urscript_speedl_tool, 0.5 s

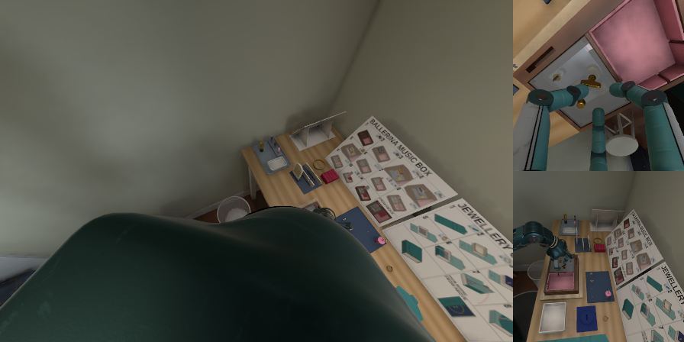R 239 747 139, 0 100 0, -65 0 -76, 35, tips 0 -24 152, 23 13 153, -23 13 152. Base. Camera 1607, 0 88 48, 100 0 0

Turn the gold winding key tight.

speedl(in_tool([0.016, -0.006, -0.001, 0.00, 0.00, 0.00]), a=5)
rq_move(190)
set_thumb([0.000, -0.002, 0.001])
set_index([0.000, 0.000, 0.000])
set_middle([0.000, 0.000, 0.000])
set_base([0.000, 0.000, 0.000])
